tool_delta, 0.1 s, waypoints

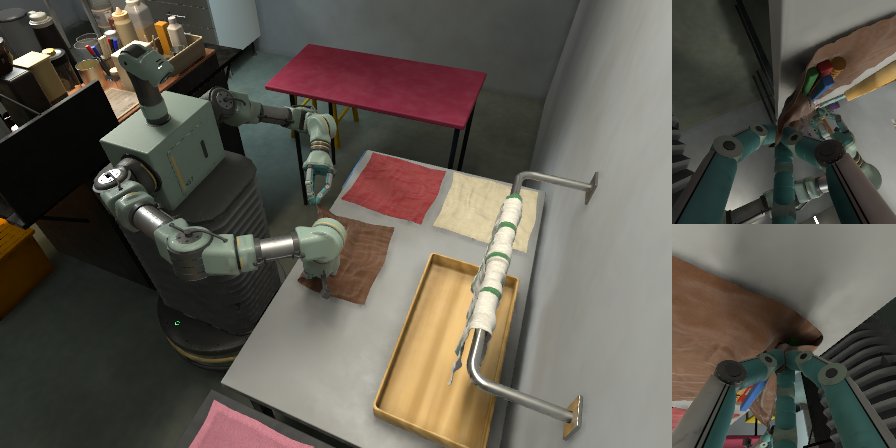R -89 931 699, -15 93 34, -91 -27 32, 0, tips 0 -8 148, 5 5 149, -5 5 148. L -103 917 962, -10 49 -86, 99 5 -9, 0, tips 0 4 148, 10 -7 148, -7 -4 149. Base. Camera 1769, -3 73 68, 100 4 0

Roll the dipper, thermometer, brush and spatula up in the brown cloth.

R500500500499500499510t500518490i480486485m518488487 L488514496503506478510t500484491i480512487m520512486 B500500500
